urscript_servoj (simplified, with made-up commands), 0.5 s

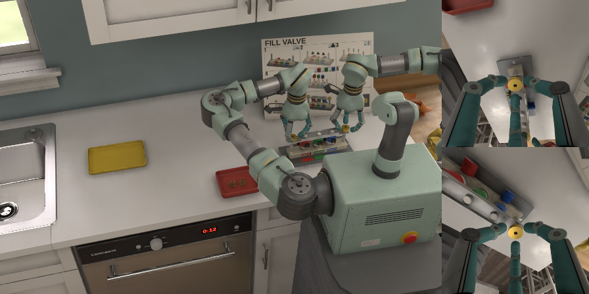R joints 112 24 -108 104 -100 92 -54, 469 -86 112, 0 0 -100, 20 -98 0, 35, tips 0 -26 146, 22 13 147, -22 13 147. L joints 98 30 -88 108 -119 115 66, 455 105 113, 0 0 -100, 91 42 -1, 34, tips 0 25 147, 22 -12 146, -22 -13 147. Torso joints 371. Base. Camera -814 535 1312, 72 -10 -69, -16 -99 -2
right: servoj([1.9600, 0.4241, -1.8877, 1.8149, -1.7421, 1.6131, -0.9490])
right: rq_move(193)
right: set_thumb([0.000, -0.026, 0.146])
right: set_index([0.022, 0.013, 0.147])
right: set_middle([-0.022, 0.013, 0.147])
left: servoj([1.7167, 0.5190, -1.5336, 1.8900, -2.0765, 1.9988, 1.1516])
left: rq_move(194)
left: set_thumb([0.000, 0.025, 0.147])
left: set_index([0.022, -0.012, 0.146])
left: set_middle([-0.022, -0.013, 0.147])
set_torso([0.371])
set_base([0.000, 0.000, 0.0000])

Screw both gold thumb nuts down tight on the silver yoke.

right: servoj([1.9935, 0.4150, -1.9391, 1.8171, -1.6957, 1.5567, -2.2418])
right: set_middle([-0.022, 0.012, 0.147])
left: servoj([1.5782, 0.5026, -1.3459, 1.8891, -2.2872, 2.2308, 2.3349])
left: set_index([0.022, -0.013, 0.146])
left: set_middle([-0.022, -0.012, 0.147])
set_base([0.000, 0.000, 0.0004])
